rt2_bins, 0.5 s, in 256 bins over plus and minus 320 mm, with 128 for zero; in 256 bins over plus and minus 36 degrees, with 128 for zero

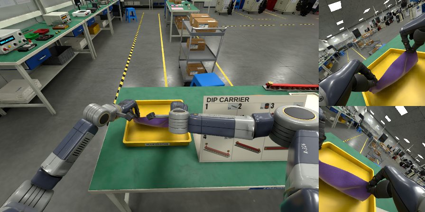R 583 -74 107, 30 -6 -95, 94 -12 31, 0, tips 15 40 125, 23 44 124, 7 52 127, -10 43 56, -22 42 51. L 591 112 107, 22 -28 -93, -91 28 -30, 0, tips 14 -42 125, 22 -45 124, 6 -51 127, -10 -43 56, -22 -42 51. Base. Head 0 43. Camera 117 0 614, 73 0 -68, 0 -100 0

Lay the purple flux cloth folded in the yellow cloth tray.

0 130 128 130 128 128 128 255 128 128 128 128 128 128 128 128 128 128 128 128 128 128 128 130 128 130 128 128 128 255 128 128 128 128 128 128 128 128 128 128 128 128 128 128 128 128 128 128 128 128
